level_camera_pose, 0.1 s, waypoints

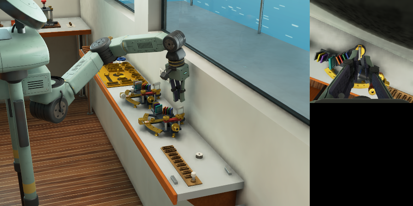R 108 648 1625, 13 99 12, 67 0 -74, 12. Base. Camera 776, 0 38 92, 100 -1 0
R527662656513599512567500426012 B500500500

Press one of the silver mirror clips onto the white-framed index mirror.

R527661653513598512566500425022
